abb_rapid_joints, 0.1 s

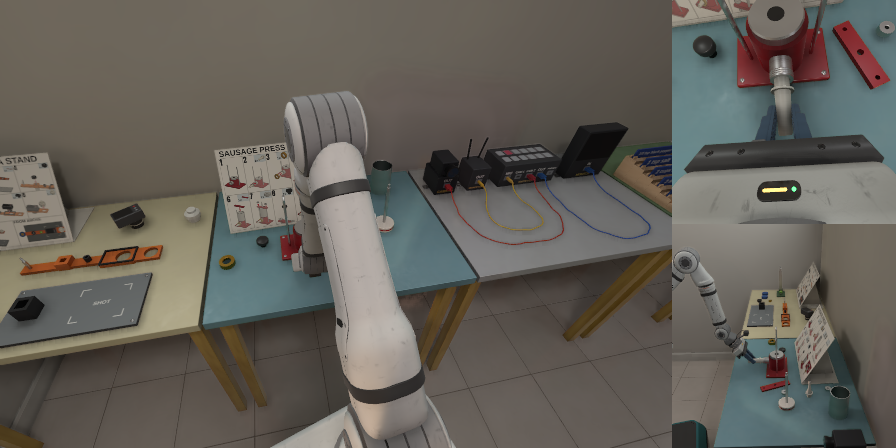R joints 8 40 129 9 -28 -3, 588 -92 57, 61 -16 -78, -26 -97 0, 21. Torso joints 537. Base. Camera -1 113 775, 66 -32 -67, -44 -90 0
MoveAbsJ [8.0,40.5,128.6,9.4,-28.1,-2.9], vmax, fine, tool0;
g_MoveTo 20.7;
Set_torso [537.0];
Set_base [0.0,0.0,0.0];

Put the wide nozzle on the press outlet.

MoveAbsJ [8.2,40.7,128.0,9.1,-27.8,-2.9], vmax, fine, tool0;
g_MoveTo 17.6;
Set_base [-0.2,0.0,0.0];
